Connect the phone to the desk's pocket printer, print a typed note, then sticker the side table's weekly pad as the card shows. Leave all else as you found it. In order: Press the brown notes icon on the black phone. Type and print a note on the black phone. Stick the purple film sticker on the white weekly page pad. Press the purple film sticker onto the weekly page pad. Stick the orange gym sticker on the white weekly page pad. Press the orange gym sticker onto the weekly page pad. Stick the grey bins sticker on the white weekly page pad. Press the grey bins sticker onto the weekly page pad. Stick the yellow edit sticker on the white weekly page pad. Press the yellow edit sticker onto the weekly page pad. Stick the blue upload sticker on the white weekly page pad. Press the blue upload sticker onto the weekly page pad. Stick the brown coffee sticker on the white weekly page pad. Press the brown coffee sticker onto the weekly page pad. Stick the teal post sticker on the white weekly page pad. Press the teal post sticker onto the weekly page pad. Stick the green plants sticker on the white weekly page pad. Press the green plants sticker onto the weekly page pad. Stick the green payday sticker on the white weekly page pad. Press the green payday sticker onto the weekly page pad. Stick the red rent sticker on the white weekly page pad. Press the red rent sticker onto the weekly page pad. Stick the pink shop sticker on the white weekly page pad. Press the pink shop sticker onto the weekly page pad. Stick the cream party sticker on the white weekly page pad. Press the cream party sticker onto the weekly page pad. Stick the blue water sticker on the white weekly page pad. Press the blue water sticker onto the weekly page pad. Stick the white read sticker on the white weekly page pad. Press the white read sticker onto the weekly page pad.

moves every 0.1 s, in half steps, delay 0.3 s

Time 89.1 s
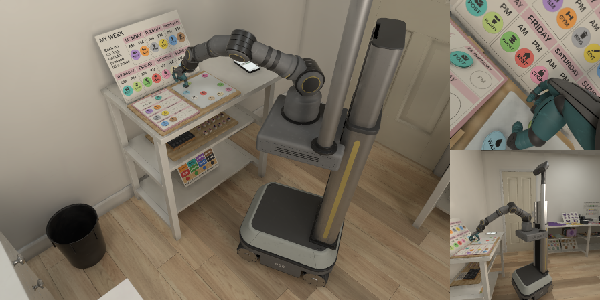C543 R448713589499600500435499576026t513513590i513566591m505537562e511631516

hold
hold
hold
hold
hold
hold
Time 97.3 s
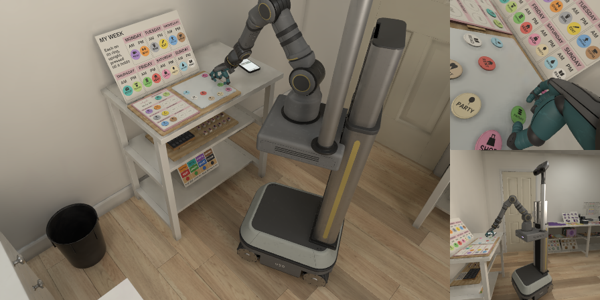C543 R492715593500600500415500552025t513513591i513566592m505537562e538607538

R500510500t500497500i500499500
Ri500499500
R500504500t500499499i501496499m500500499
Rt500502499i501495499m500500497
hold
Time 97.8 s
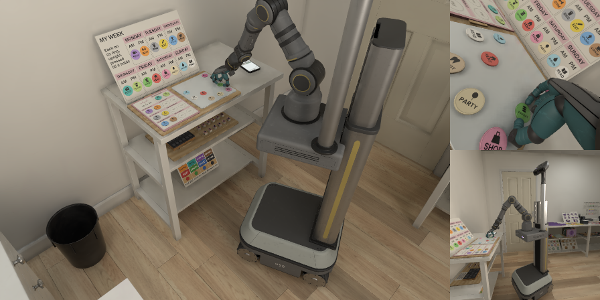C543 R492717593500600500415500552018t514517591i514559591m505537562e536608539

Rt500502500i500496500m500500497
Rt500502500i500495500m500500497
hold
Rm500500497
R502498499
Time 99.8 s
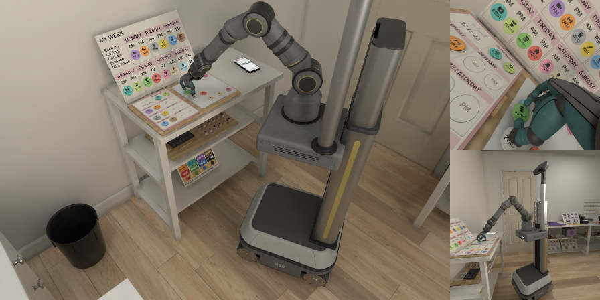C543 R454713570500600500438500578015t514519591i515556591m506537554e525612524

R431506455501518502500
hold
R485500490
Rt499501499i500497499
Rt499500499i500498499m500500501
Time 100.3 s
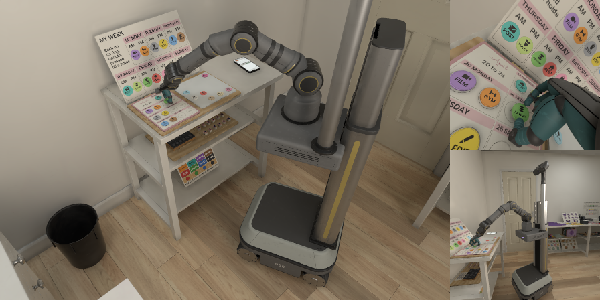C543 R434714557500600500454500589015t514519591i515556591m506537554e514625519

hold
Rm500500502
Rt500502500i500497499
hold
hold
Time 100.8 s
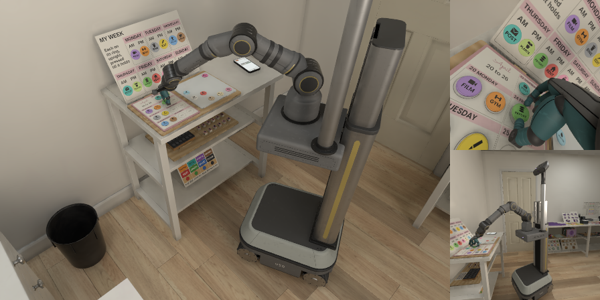C543 R432714556500600500454500589015t513518590i514556591m505537555e513627518

R501498502
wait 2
R504506505500498500500
R506512507500496500500
R506516507
R506512505500496500500t500501499
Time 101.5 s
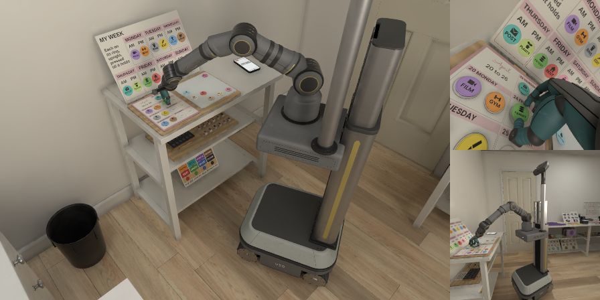C543 R432714556500600500454500589015t513519591i514556591m505537557e513627519

Ri500499500
R501500502t500499500i500501500
R501492498t500498500i500502500
R504486491t500497500i500502500
R513488473t499494500i499508500m500500502
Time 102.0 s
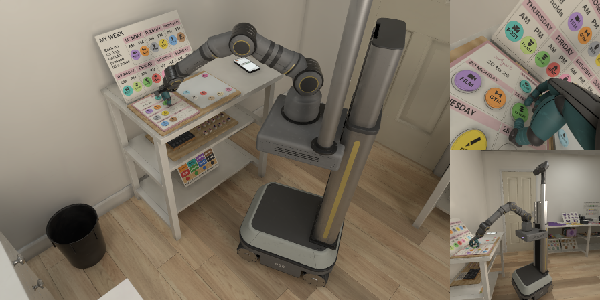C543 R433716557500600500452500588015t514519591i514556592m505537557e513627519

R520494461t500496500i499508500m500500504
R519506463m500500504
R512514478m500500503
R504514493m500500502
hold
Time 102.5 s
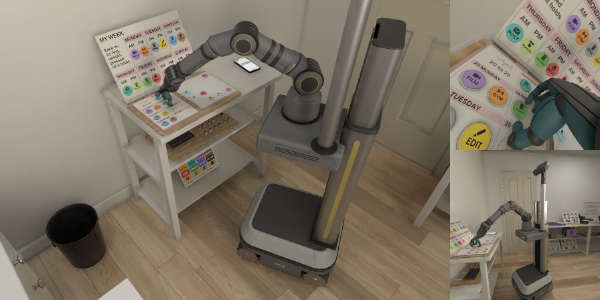C543 R435715554499600500452500588024t513514591i514563592m505537558e514625517

hold
Rm500500501
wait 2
R500494500
R503486503
R518482513498498499500
R539482526500496500500
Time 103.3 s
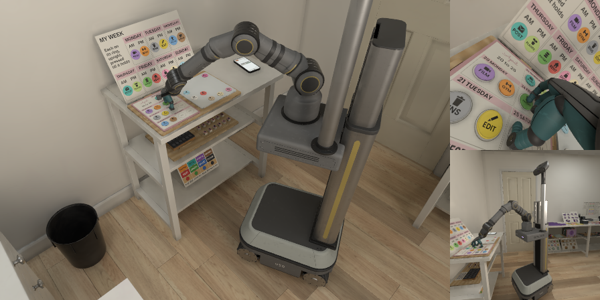C543 R436716551499600500452499588025t514513591i513565591m505537562e514625515

R568484547500492500500e535452507
R590484561500488500500e546444508
R606486572499486498500e551444512
R613492576499484498500e550450515
R614502578499484498500
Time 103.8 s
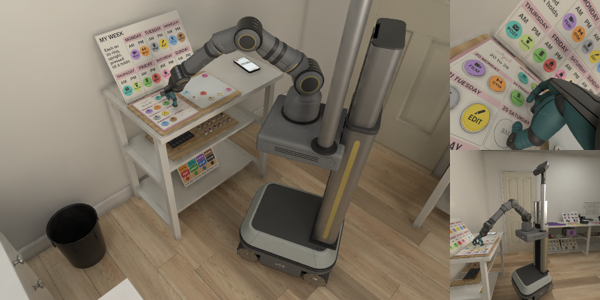C543 R441714554499600500450500587025t514513591i513566592m505537563e517620516

R611510574500486500500
R598514566500488500500
R577512551500490500500
R548508530
hold
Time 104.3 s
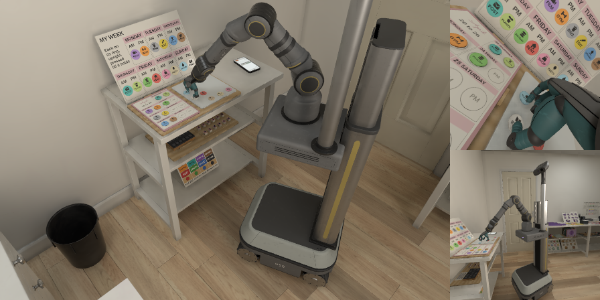C543 R462713569500600500441500581025t514513591i513566592m505537563e526611518

R508502506
hold
hold
hold
hold
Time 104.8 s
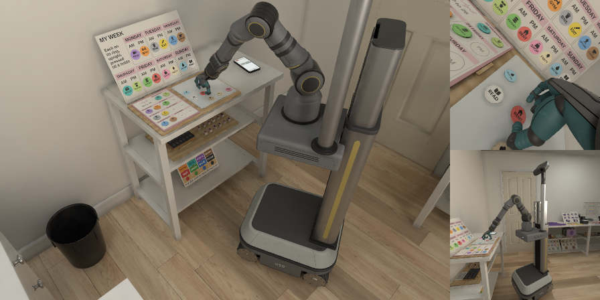C543 R472714575499600500438499578025t514513591i513566592m505537563e527610517

hold
R498500501
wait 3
R502508499
R502516499t500502500i500497500
R502522499t501508500i501492500
R500520500i501495500
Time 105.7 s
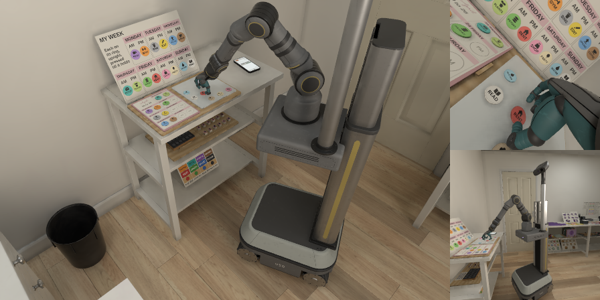C543 R472714576500600500438499578025t514513591i513566592m505537563e526610517

Rt500502499i500498499m500500499
Rt499495500i500498500m499500500
Ri500496501
R501504502
Rt500498501
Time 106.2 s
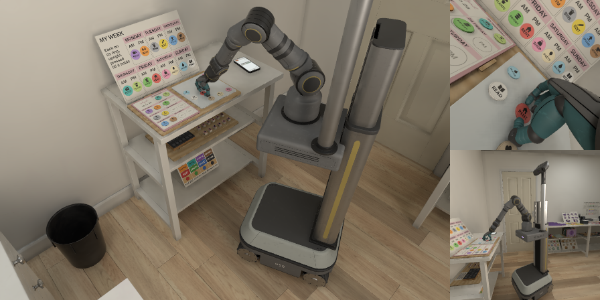C543 R472717575499600500438499578017t514519590i514560591m505537562e523613514

Rt500502500i500499500m501500499
Rt500505499i500497499m501500497
hold
Rt500504500m500500497
R500502500i500496500m500500497
R500494500498502499500
R496484501
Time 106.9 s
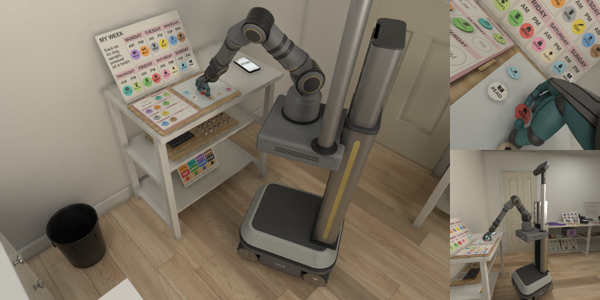C543 R472717576499600500438499578016t513518590i514556591m505537560e523613514

R480480495499498498500m500500497
R456478485500494500500
R423480472500490500500
R395482461500488500500e493510541
R377488456501486502500
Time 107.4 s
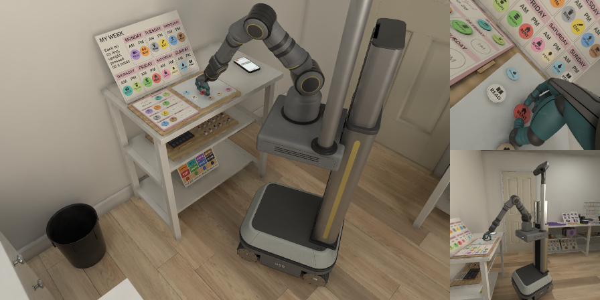C543 R472716575500600500439500579015t513519591i514557592m505537556e526611518

R372498453501484502500
R388506459499486502500
R411508467498488501500
R446506480
hold
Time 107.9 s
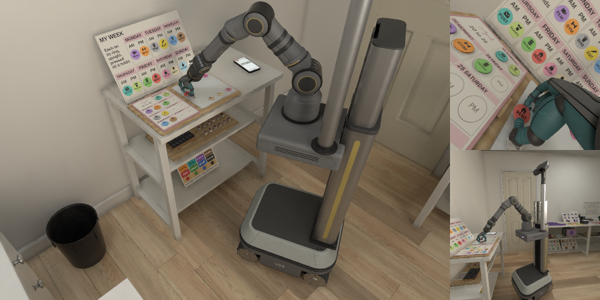C543 R452713568500600500432500573015t513519591i514557592m505537554e524613525

R491500498
R498500501501500502500
hold
hold
hold
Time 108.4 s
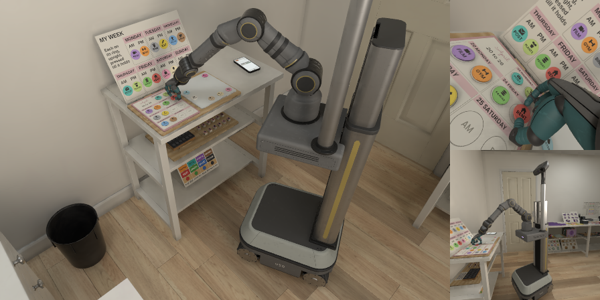C543 R441714564500600499428501570015t513519591i514557592m505537554e520619529

hold
R501506502500504500500
R498510501500506500500
R498514501500506500500
R498510501500504500500t500501499i501496498
Ri500499500
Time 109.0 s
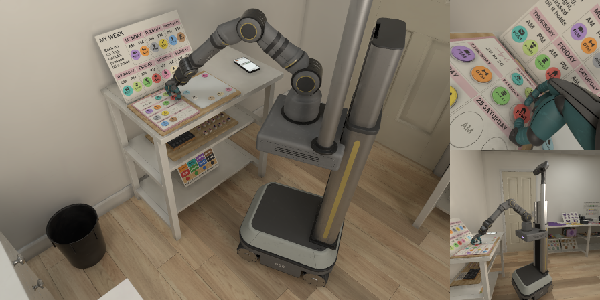C543 R440715564500600500429500570015t513519591i514557592m505537554e520619528

R502500501t500499500i500501500
R504494499t500498500i500502500
R509488493t500497500i500503500
R522488481t499494500i499508500m500500503
R531494470m500500505
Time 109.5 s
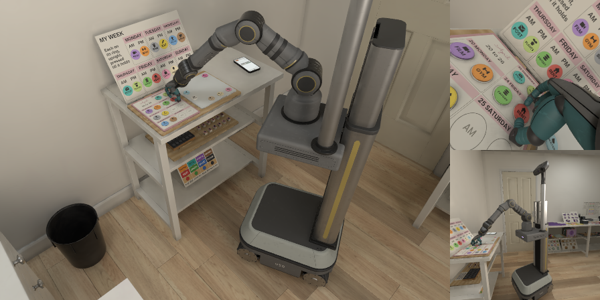C543 R440717564500600500431500572015t514519591i514557592m505537554e518620527

R528504473t500497500i499505499m500500505
R518514484m500500505
hold
R502510499
hold
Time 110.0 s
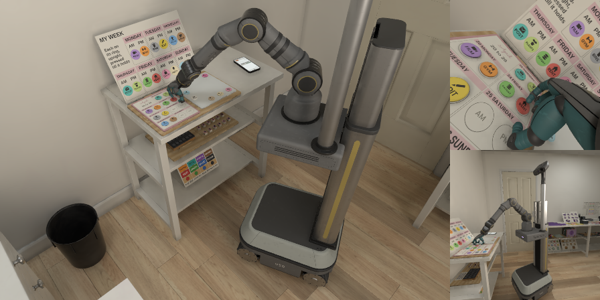C543 R444715560499600500431500572025t513513591i513565592m505536559e520617524

hold
R500496500i500500501
R504488501
R524484510499498498500
R548484522500494500500
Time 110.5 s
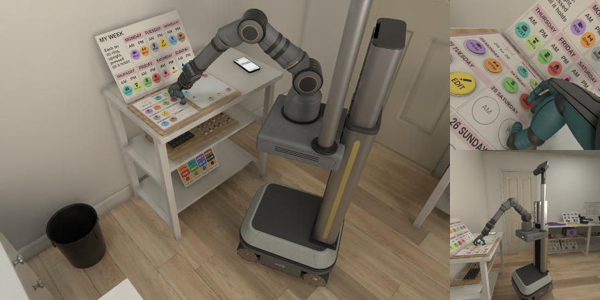C543 R445717559499600500431499572025t513513591i513565591m505536562e520617522

R583484536500488500500
R611486547500482500500
R630488554499480498500e545458475
R639492556499480498500e537468471
R641498555499480498500
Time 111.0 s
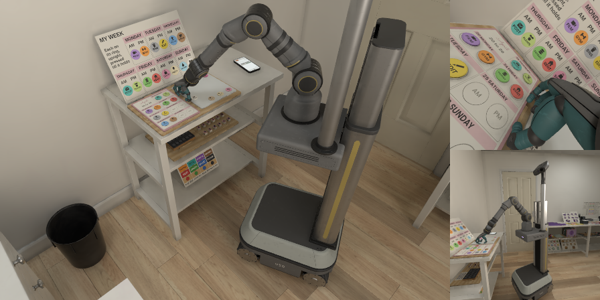C543 R453714563499600500428499569025t513513591i513566592m505536562e524613523

R641502557500480500500
R639506558500480500500
R635510557500480500500
R618512549499482498500
R595512539498486499500
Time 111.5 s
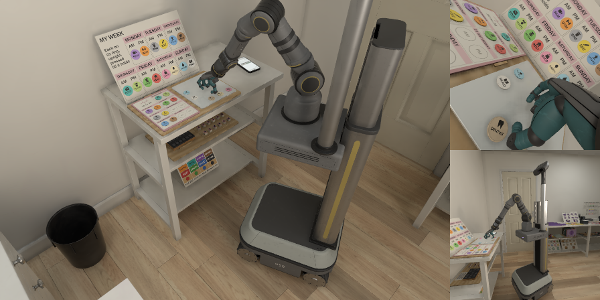C543 R480713574500600500419499558025t513513591i513566592m505536562e531607518

R559508525
hold
R509502504500498500500
hold
hold
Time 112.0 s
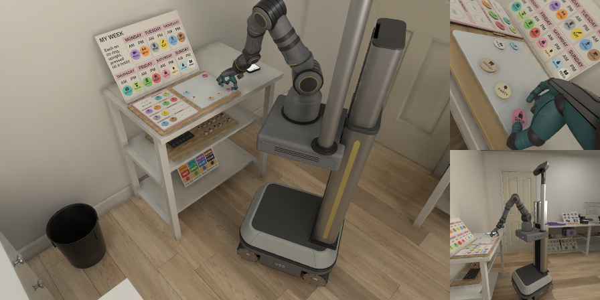C543 R500715582500600500413500550025t513513591i513566592m505536562e533606524

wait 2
R499506502
R499514502t500503500i500497500
R499520502t501508500i501492500
R501520502t501508500i501495500
Rt500502499i500498499m500500499
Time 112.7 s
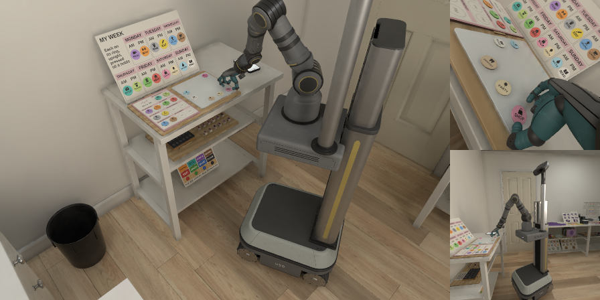C543 R501715582500600500413500549025t513513591i513566592m505536562e533607525

R500508500t500501499i500499499m500500497
Rt500501499i500498499
Rt500502500m500500497
Rt500503500i500497500m500500497
Rt500503500
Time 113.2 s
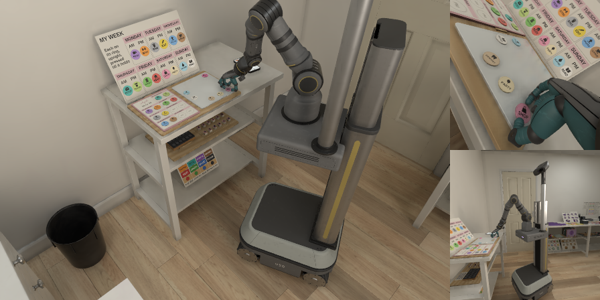C543 R501717582499600500413500549017t514518590i514560590m505537561e530609525

Rm500500497
Rt500503500
hold
R499502502i500497500m500501499
R499494502
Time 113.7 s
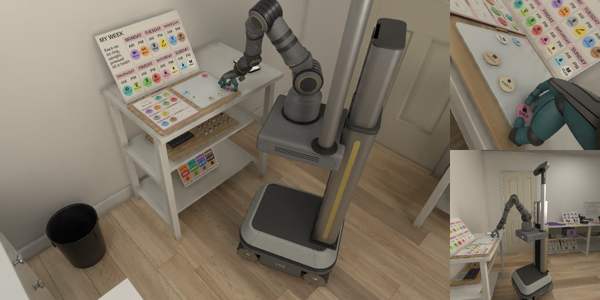C543 R501718582500600500413500549015t514520590i514558590m505537556e530609525

R496484501
R478480490500506500500
R458482477500512500500t500504499i500496499
R427486456500520500500
R402488441500528500500
R386488431500532500500
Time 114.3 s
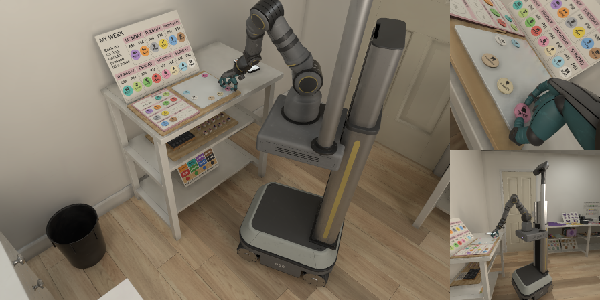C543 R500716582500600500413500549015t514520590i514558591m505538554e532607525

R380490424500534500500
R378492423500534500500
R378494423500536500500
R378498423500536500500
R378502423500534500500
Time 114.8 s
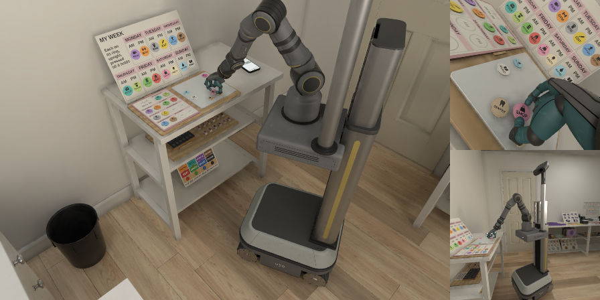C543 R482713571500600500423500564015t514520590i514558591m505538554e532606515

R378506423500534500500
R381508426500534500500
R398506436501530502500e452552493
R421506448501524502500e461544501
R452502470
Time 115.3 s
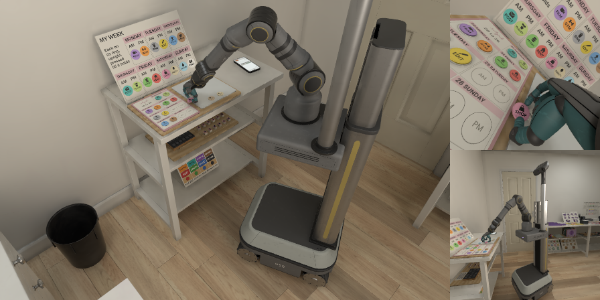C543 R458713556500600500441500581014t514520590i514557591m505538554e525612510

R475500486
hold
Rt500503499i500497499
Rm500500501
Ri500498499m500499502
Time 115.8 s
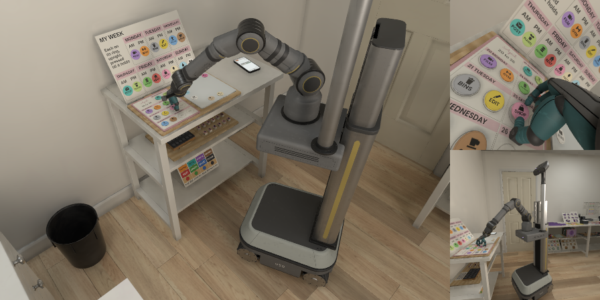C543 R442714546500600500454500589014t514520590i514557591m505538554e518620509

R503500503500498500500t500502499
R507500504500492500500
R509504504500490500500
R507508504
R503512503
R501512502
R501508502t500501500i500499500
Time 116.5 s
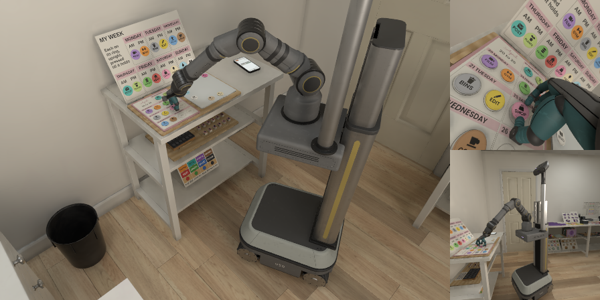C543 R443715546500600500452500588014t514521590i514558591m505537556e518619509

Rt500499500i500500501
R502496499i500501500
R503490497t500498500i500502500
R506488484t499493501i499507500m500500503
R513490467m500500504
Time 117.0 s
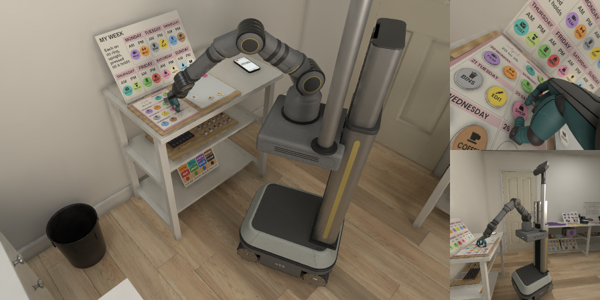C543 R443717546500600500450500587014t514521590i514558591m505537556e517620509

R516498462t499495500m500500504
R515510471i500502500m500500503
R507516488
hold
Rm500500501
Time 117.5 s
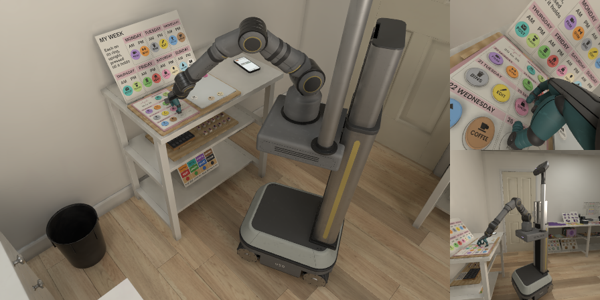C543 R445715542500600500450500587024t513514591i513564592m505536560e519618507

hold
hold
R500496500
R502488501i499501501
R518484513498494499500i499502501
R537484529500488500500i500501501
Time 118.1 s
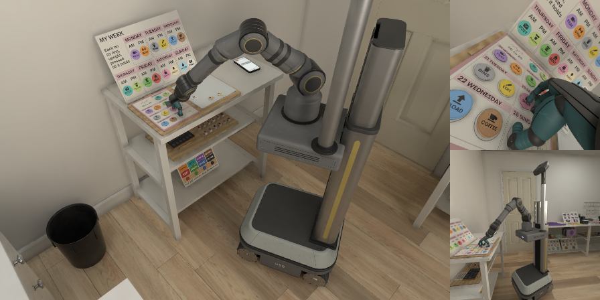C543 R446717541499600501450499587025t513513591i514565591m505536562e519618506

R567484552500480500500i500499500e538458508
R590486568500474500500i500499500e548452507
R608486579499470498500e550454507
R615492581499468498500
R617498583499466498500
